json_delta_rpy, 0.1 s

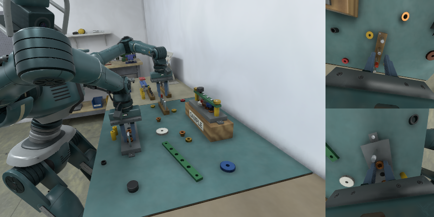R 340 -32 33, 1 0 -100, -93 -38 -1, 22. L 418 303 100, 0 0 -100, -93 -38 0, 25. Base. Camera 595 -593 384, -19 91 -37, 98 17 -8

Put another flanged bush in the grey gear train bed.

{"right": {"position": {"x": 0.0, "y": 0.0, "z": -1.8}, "grip": 0.00}}
